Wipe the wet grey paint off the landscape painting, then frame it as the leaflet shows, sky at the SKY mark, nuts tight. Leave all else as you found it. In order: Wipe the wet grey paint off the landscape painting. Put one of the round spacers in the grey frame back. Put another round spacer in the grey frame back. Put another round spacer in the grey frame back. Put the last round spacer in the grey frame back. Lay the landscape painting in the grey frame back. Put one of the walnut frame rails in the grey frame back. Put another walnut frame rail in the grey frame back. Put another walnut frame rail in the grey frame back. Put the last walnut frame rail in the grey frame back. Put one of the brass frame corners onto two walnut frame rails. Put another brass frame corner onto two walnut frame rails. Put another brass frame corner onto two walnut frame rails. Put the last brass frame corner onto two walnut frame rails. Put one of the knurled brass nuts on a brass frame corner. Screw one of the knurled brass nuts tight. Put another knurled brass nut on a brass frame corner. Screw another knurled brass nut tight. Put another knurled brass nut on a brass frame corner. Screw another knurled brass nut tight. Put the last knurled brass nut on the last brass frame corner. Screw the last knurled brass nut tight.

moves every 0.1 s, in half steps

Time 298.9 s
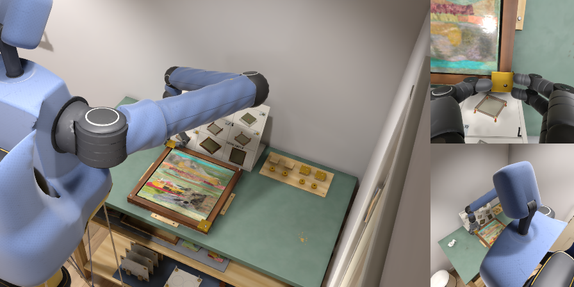C544 R477879635498600501410498543035t500471659i515528660m485528660e546745566

R495500496
R497500497
R499500497
R500502500
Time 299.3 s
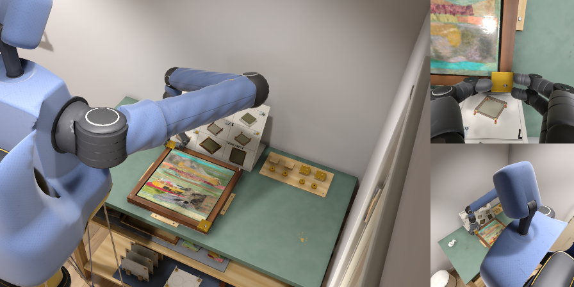C544 R476879635498600501410498543035t500471659i515528660m485528660e546746566

R499502502
R497500501
R496500499
hold
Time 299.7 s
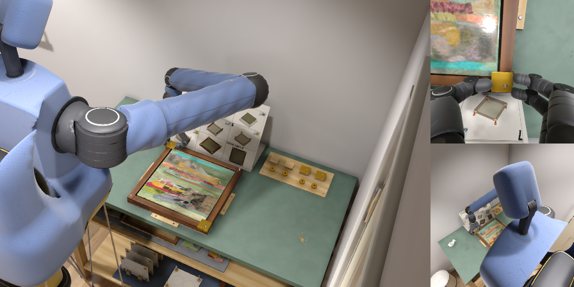C544 R477880635498600501410498543035t500470659i515528660m485528660e546746566

hold
hold
R496502499
R496506499i500498500
Rt500501500i500499500m500499500
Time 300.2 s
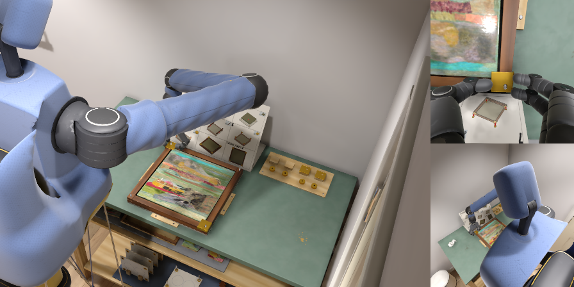C544 R476881635498600501410498543035t500470659i515528660m485528660e546747566

Rt500499500i500501500m500501500
Rt500497500i500502500m500502500
Rt500496500i500504500m500504500
R498498499t500494501i500506501m500506501
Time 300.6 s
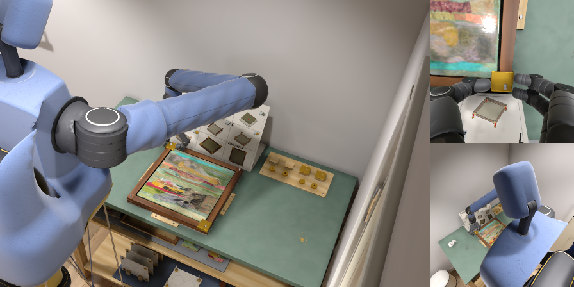C544 R476881635498600501410498543040t500467659i515530660m485530660e546747566

hold
hold
R498494499i500502500m500502500
R499478496m500501500
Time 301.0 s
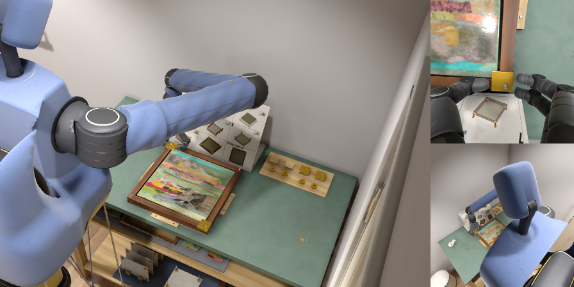C544 R477881635498600501410498543048t500464659i515534661m485534661e546747566

R503458491500502500500
R517450476500504500500
R532454458500506500500
R551460435500510500500e553472434
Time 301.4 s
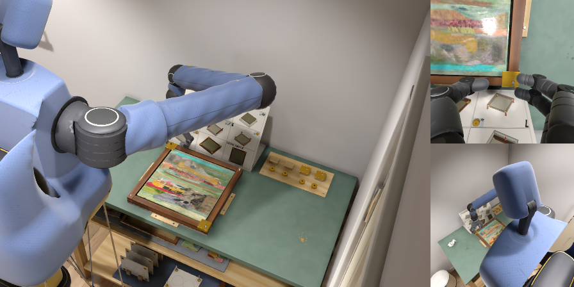C544 R482872629498600501411498546048t500464660i515535661m485535661e552742560

R567464420500516500500e562472414
R580470418498520499500e561480405
R584478426498524499500e556488403
R573486445498524499500e543488420
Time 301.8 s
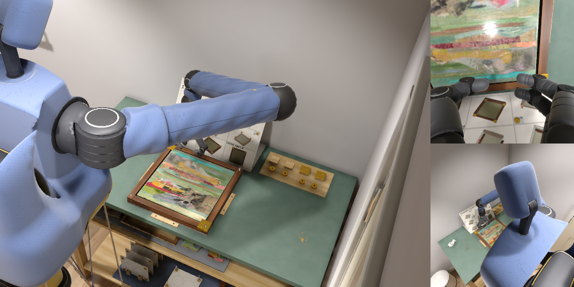C544 R499866613499600502420498559049t500464660i515535661m485535661e565737542

R556492463498520499500
R540496478498516499500
R538498484498516499500
R555498477498522499500
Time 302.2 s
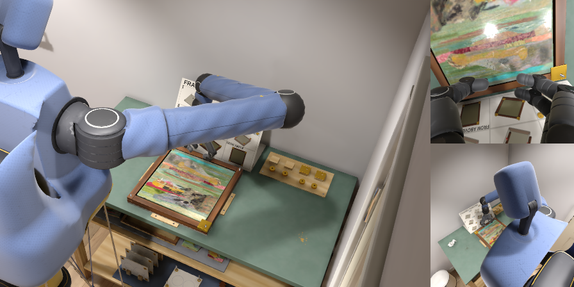C544 R509866609499600501428498569049t500464660i515535661m485535661e570736532

R577498468500532500500
R601496462500544500500e529492419
R616496461500550500500e525492418
R624496468499554497500e522496421
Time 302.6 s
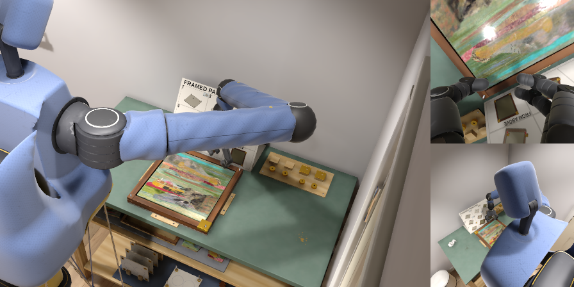C544 R531866601499600501454498589049t500464660i515535661m485535661e576735515

R623498471499556497500e518496432
R623498476499556497500e514496443
R626496481500556500500e511500446
R626494487500552500500e507502458
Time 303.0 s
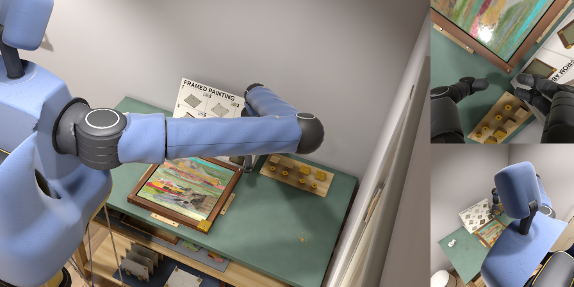C544 R558866597499600501493499600049t500464660i515535661m485535661e579734502

R627498488499548497500e504502472
R627498494499544497500e501504490
R627498501499540497500e499506504
R624500508501536498500e498508518
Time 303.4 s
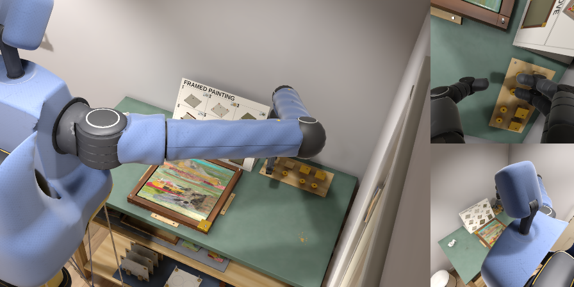C544 R586866597499600500524501597049t500464660i515535661m485535661e579734499

R622504516501530498500
R613510523501522498500
R601512527499514496500
R587512529499510496500
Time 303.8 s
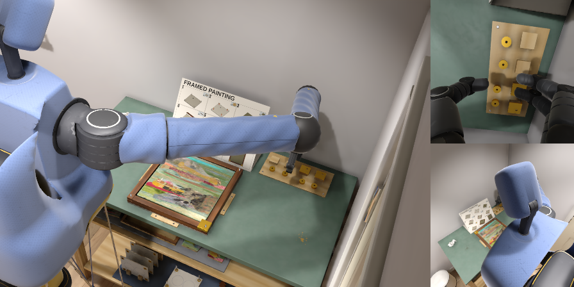C544 R607869601499600500538501593049t500464660i515535661m485535661e578737507

R573510528501508496500
R560510521501506496500
R551508518501504498500e478518562
R537506515501502498500
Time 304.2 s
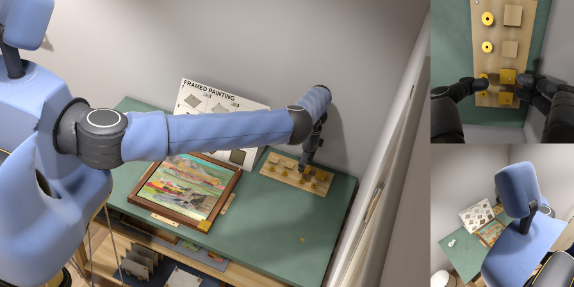C544 R621872606499600500542501591049t500464660i515535661m485535661e574740518

R528504512501502496500
R515510505
R506512502
R497508501
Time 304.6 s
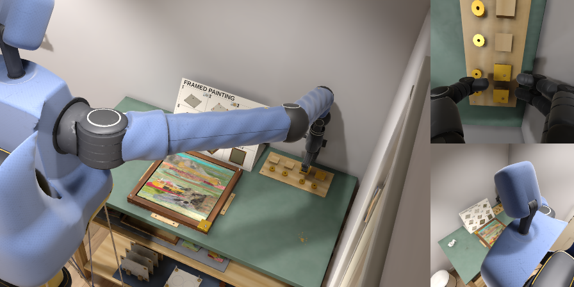C544 R626875608500600500543500590049t500464660i515535661m485535661e572742523

R498502499
hold
hold
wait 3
R495494496
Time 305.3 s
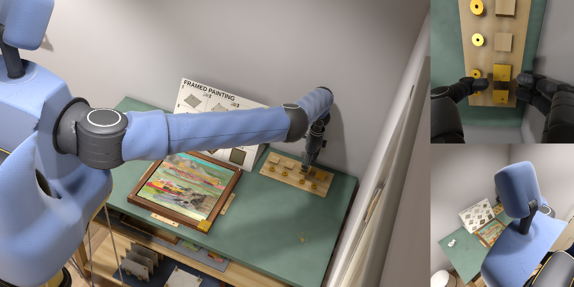C544 R626875608500600500543500590049t500464660i515535661m485535661e572742523

hold
hold
hold
R494510500
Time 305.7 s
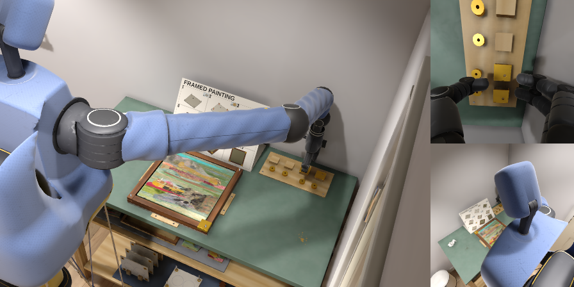C544 R626875608500600500543500590049t500464660i515535661m485535661e572742522

R491524501
R491530501500502500500
R491526501
R492522499500500500500
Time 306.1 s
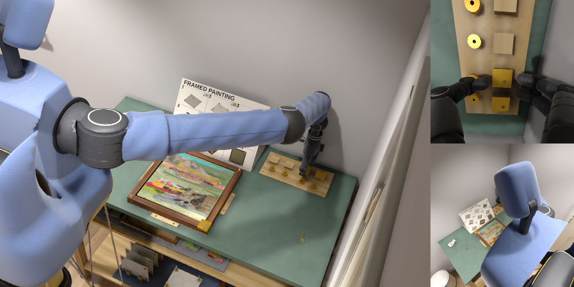C544 R625882608500600500544500590049t500464660i515535661m485535661e571746525

R494518498
R496514499
R496512499
R497506497
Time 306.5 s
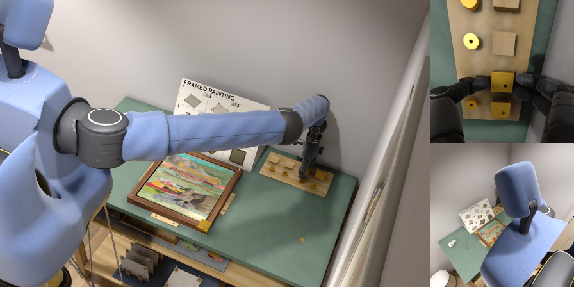C544 R625885608500600500544500590049t500464660i515535661m485535661e570749526

hold
hold
R496496499t500504499i500496499m500496499
Rt500511499i500488499m500489499
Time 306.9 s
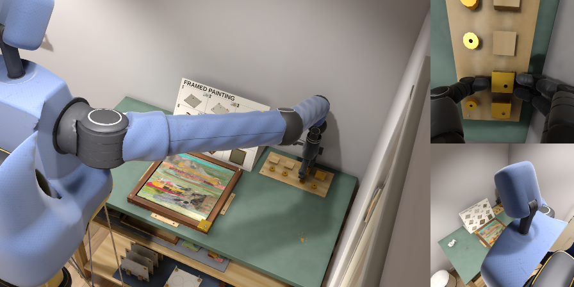C544 R625886608500600500544500590045t500465659i515533660m485533660e570749526

Rt500501500i500499500m500499500
Rt500504500i500498500m500498500
Rt500501499i500499500m500499500
Rt500504498i500496499m500496499
hold
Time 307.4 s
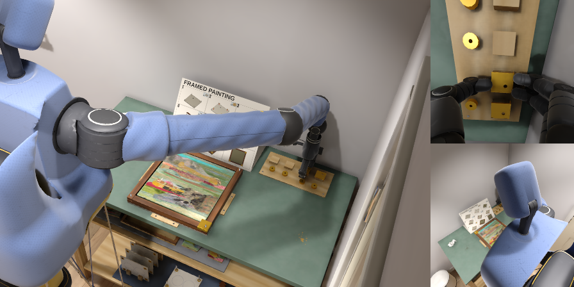C544 R625886608500600500544500590036t500470658i515529660m485529660e570749526

hold
hold
R496488499
R496482499
R497476497
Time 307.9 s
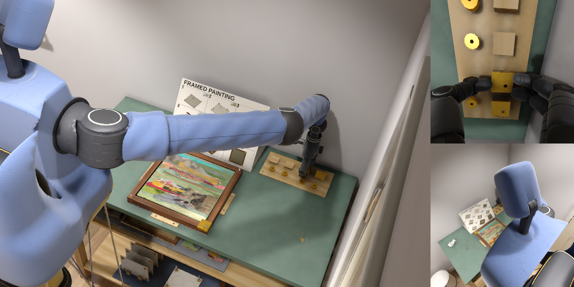C544 R625884608500600500544500590035t500470658i515528660m485528660e570748526

R497478497
R496484499
hold
hold
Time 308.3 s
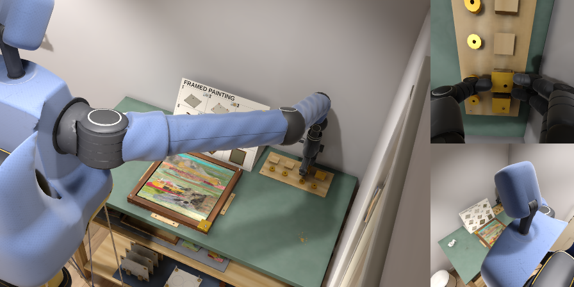C544 R625882608500600500544500590035t500470658i515528660m485528660e571747525

R496494499
R496492499
R492478497500498500500
R484464497500494500500e503482503
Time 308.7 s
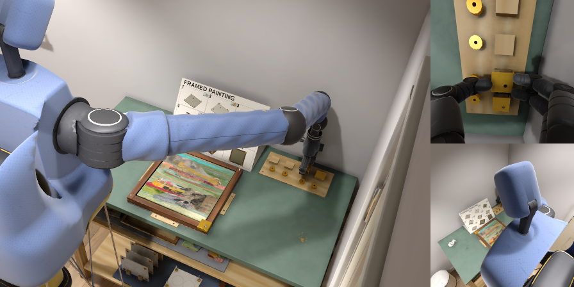C544 R624880608500600500543500590035t500470658i515528660m485528660e571746524

R465458492500486500500
R441464487500476500500
R413464482500462500500
R391462478499450502500
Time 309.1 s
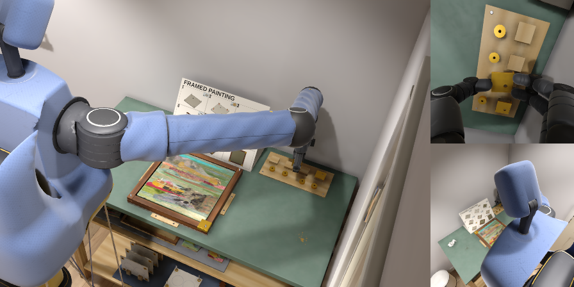C544 R610872605501600500522500597035t500470658i515528660m485528660e575739514

R377464475499444502500e515468457
R371470475499442502500e512474462
R368478476499440502500e507480473
R367484474499440502500e505486479
